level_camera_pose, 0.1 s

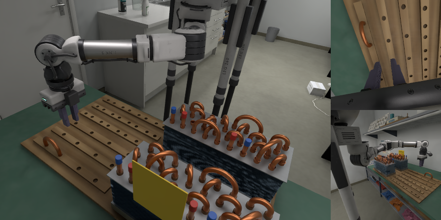R -266 439 515, 1 100 1, 54 -1 84, 22. Base. Camera 596, 4 59 80, 100 -7 0
R434610379501600501554499584022 B500500500

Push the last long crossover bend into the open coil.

R421615378500600500554500584022
